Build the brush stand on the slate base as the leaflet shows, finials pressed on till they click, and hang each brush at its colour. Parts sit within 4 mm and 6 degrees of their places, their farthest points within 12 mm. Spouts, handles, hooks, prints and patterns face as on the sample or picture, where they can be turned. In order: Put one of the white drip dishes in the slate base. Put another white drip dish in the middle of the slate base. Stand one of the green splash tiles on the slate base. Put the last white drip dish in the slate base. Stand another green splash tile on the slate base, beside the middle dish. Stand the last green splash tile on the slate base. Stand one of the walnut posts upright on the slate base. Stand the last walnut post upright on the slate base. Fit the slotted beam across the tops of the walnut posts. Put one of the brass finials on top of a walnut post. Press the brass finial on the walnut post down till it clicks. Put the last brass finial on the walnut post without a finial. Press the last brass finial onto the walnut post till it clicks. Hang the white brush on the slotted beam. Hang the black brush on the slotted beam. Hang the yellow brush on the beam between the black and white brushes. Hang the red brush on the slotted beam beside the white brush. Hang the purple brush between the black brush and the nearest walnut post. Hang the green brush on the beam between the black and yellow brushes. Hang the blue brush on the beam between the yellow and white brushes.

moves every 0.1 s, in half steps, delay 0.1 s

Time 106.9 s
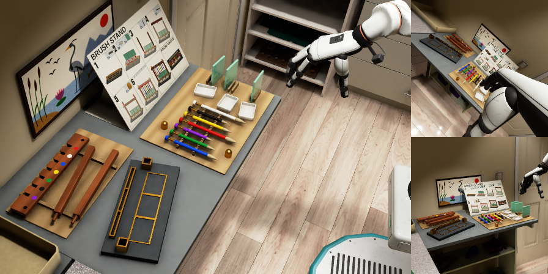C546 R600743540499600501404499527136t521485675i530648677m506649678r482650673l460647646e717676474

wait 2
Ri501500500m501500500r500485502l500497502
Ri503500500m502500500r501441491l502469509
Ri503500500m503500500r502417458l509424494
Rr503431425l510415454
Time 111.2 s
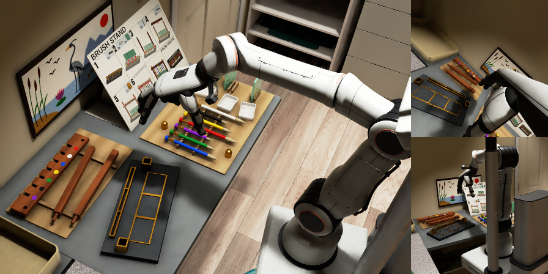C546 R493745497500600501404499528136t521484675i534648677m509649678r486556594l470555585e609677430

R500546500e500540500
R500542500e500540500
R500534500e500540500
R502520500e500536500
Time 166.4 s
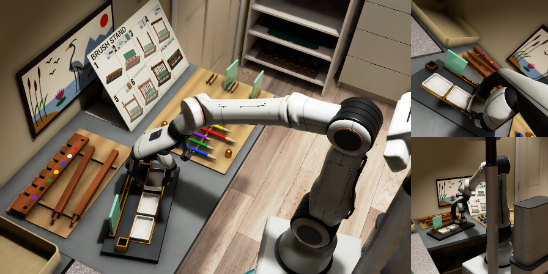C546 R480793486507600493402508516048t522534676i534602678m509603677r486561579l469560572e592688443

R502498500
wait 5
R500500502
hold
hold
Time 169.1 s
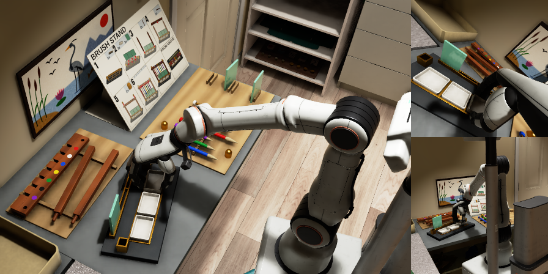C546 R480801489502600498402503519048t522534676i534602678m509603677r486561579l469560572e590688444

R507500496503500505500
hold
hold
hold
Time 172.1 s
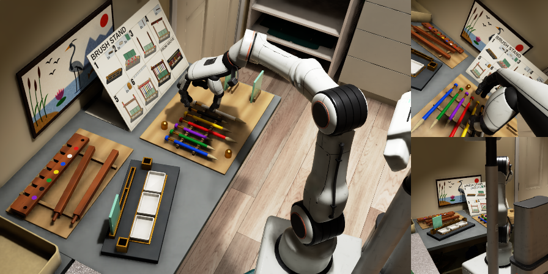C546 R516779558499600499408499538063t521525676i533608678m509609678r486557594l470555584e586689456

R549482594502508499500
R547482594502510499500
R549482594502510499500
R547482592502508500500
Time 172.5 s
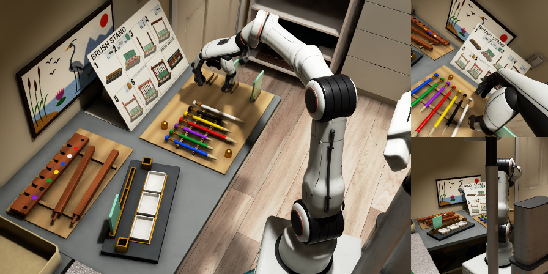C546 R527775579500600500410500544063t521525676i533608678m509609678r486557594l470555584e584692470

R547480594502508500500
R547482594502508499500
R547482594502508499500
R547488592502508500500
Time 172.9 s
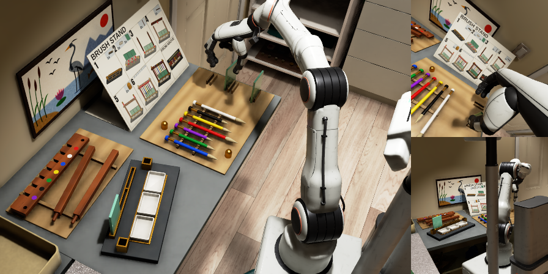C546 R537771600500600500413500549063t521525676i533608678m509609678r486557594l470555584e585699485

R541506576502508500500
R531524559502506499500
R515530531
R504528509
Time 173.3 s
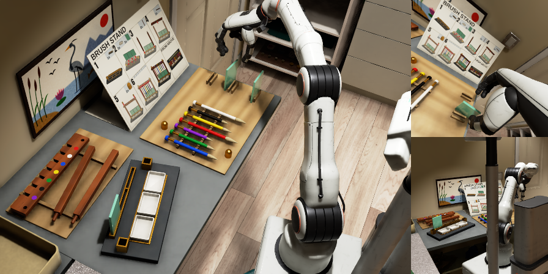C546 R546774616500600499415501553063t521525676i533608678m509609678r486557594l470555584e586708499

R499514498
hold
hold
hold
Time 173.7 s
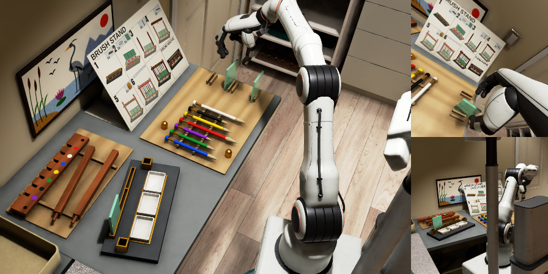C546 R546777616500600500415500553063t521525676i533608678m509609678r486557594l470555584e586709500

hold
hold
hold
R499498496
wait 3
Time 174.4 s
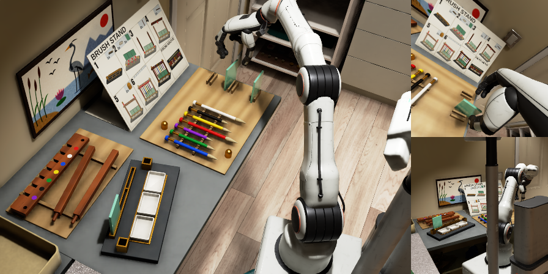C546 R546777616500600500415500553063t521525676i533608678m509609678r486557594l470555584e586709500

R499510498500502500500t500505500i500495500m499495500
R499522496t500511500i500489500m499489500
R499534496500504500500t500511500i500488500m500488500
R499538496t500510500i500488500m500488500
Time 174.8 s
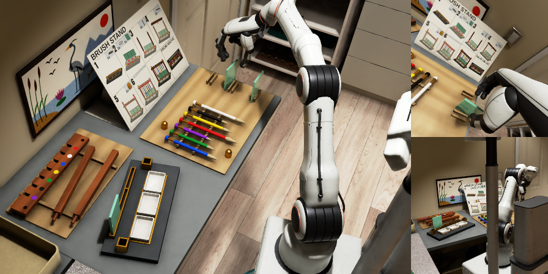C546 R545780616500600500416500554048t521532676i533601678m509602678r486557594l470555584e586709500

R499532494500502500500t500509500i500489500m500488500
R499522496t500509500i500495500m500495500
R500510498502502500500t500502500i500496500m500496500
R500502498t500503500m500498500
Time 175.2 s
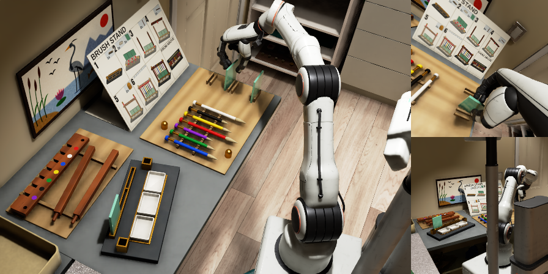C546 R545787616500600500417500556025t521543676i533589678m509590678r486557594l470555584e586709500

R501498496500500500500t500501499
Rt501511497i500495498m500495498r500501497l500501498
R500498498t500501500i500499500m500499500r500501500l500500501
Rt500505499i500497499m500497499r500500498l500500499
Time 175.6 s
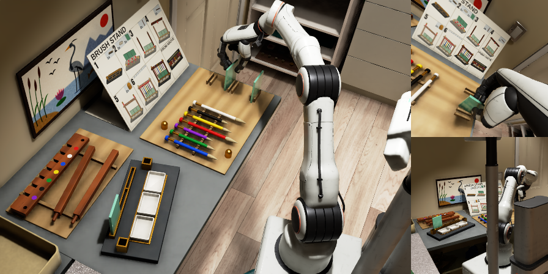C546 R545787615500600500417500556016t522549675i533585677m509586677r486557592l470556583e586708499

Rt501509498i499495499m500495499r500500496l500500496
Rt500497501i500502500m500502500r500500501l500500501
Rt499495502i501501501m500500501
Rt499497502i501499501m500498501
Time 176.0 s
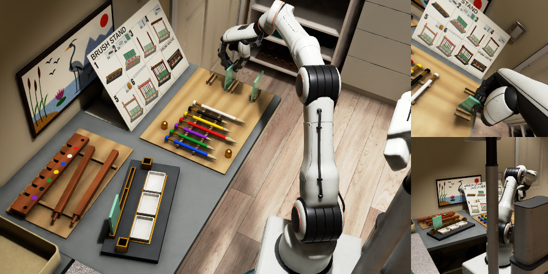C546 R545787616500600500417500556013t522550675i533585677m509585677r486557592l470556583e586708500

Ri500497501m500497501
Rt500504500i500496500m500496500
Rt500504500i500495500m500496500
Rt500504500i500495500m500495500
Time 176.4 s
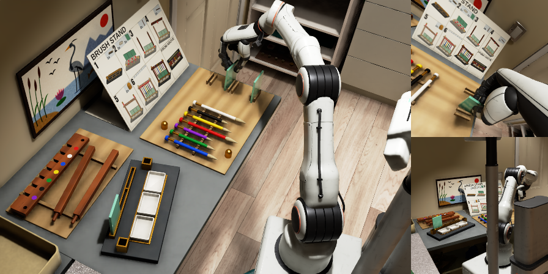C546 R545787616500600500417500556009t521551676i534581678m509581678r486557594l470556585e586708500

Rt500504500i500495500m500495500
Rt500499500m501500500
Rt501510497i499495498m500496498r500500498l501500498
Rt502522492i497491496m499491495r500500496l501500496
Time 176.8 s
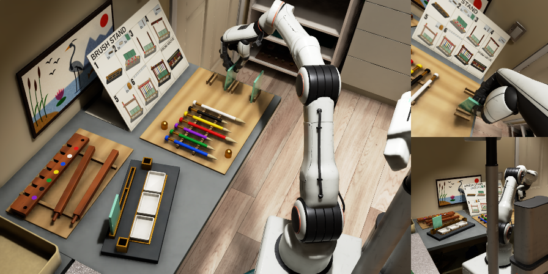C546 R545787616500600500417500556005t521551677i534577678m509578678r486557594l470556585e586708499

R500496498t503531487i496487494m498486493r500500496
R500482498t503529488r500500496l501501496
R499462496i497485494m499486493r500500496l501501496
R491440485t504528489r500500496
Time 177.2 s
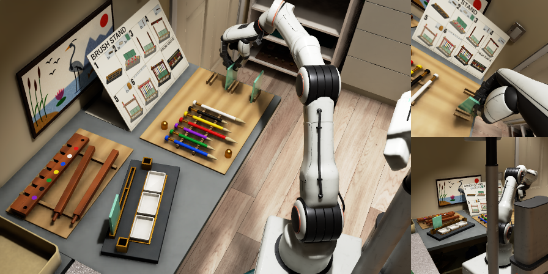C546 R545785616500600500417500556001t521555676i533577678m508577678r486557589l470556580e586708499

R481432469499498498500r499501496l500501497
R463450441499494498500r499501496l500501497
R448478417497492495500
R440492407495492495500r500501496l500501497
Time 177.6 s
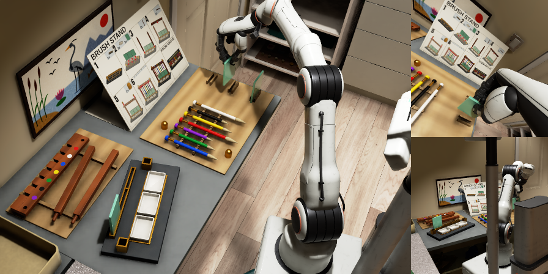C546 R539774606501600499416501554001t521555676i533577678m509577678r486558584l470558576e585704493

R440492407497492495500
R441494405495492495500
R439494405495492495500r500502499l500501499
R439494407495492497500
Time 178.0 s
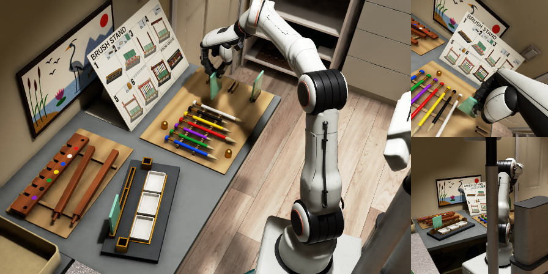C546 R526773586506600497413506549001t521555676i533577678m509577678r486559580l469559573e582696479

R441492405495492497500
R441492405495492495500r499502499
R440494407495490495500
R440494407495490497500
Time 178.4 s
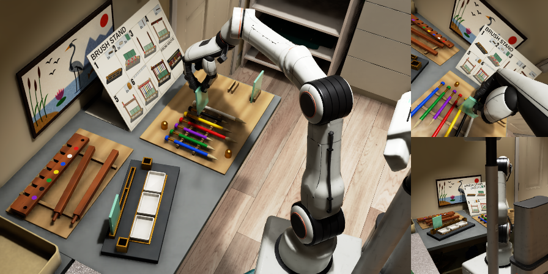C546 R513772566510599495411511543001t521555676i533577678m509577678r486561580l469560573e581692467

R442492408495492497500
R440492407495492497500
R441494405497492497500
R440494407497492497500
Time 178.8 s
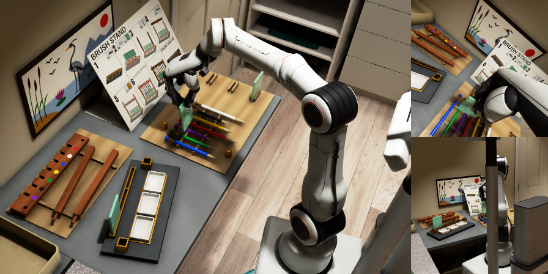C546 R499771545513599493408515537001t521555676i533577678m509577678r485561579l469560572e581690459

R440494407495492497500
R440494407495492495500
R440494407495492495500
R442494408495492497500
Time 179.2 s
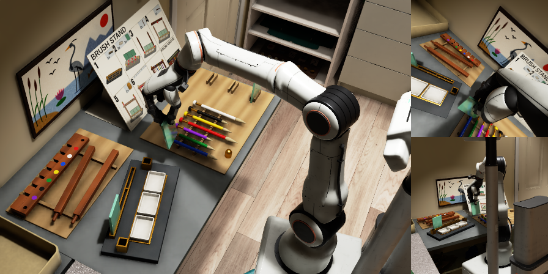C546 R486771525518598492407519531001t521555676i533577678m509577678r485561579l469560572e581689454

R440494407495492497500
R442494409497492497500
R440494407497492497500
R442494409495492497500
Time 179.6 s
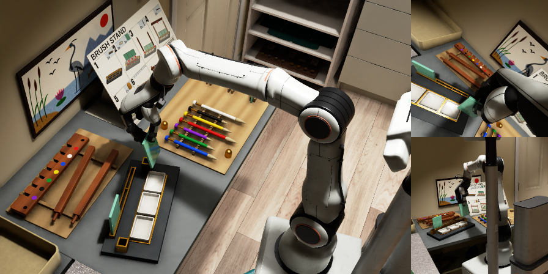C546 R473770505522597491406523525001t521555676i533577678m509577678r485561579l469560572e578689452

R442494409495492497500
R442494409495492497500
R443500412495492497500
R451520432495494497500
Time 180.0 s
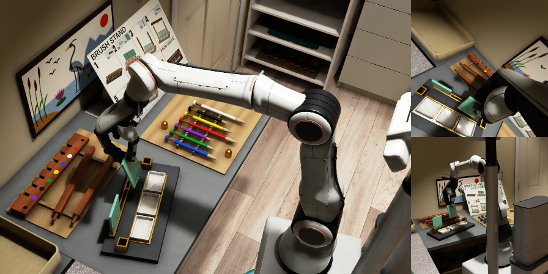C546 R459769484526596490406527518001t521555676i533577678m509577678r485561579l469560572e572691452

R458538455495496495500
R474540479
R488532497497500497500t503527490
R499516504
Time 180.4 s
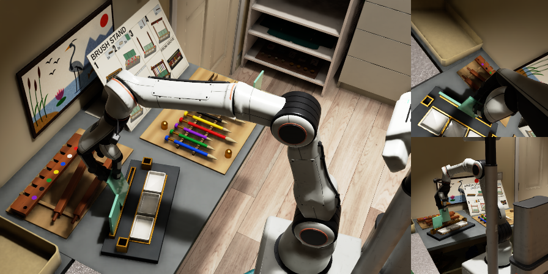C546 R451776476530595489406532515001t521555676i533577678m509577678r485561579l469560572e563693452

hold
hold
hold
hold
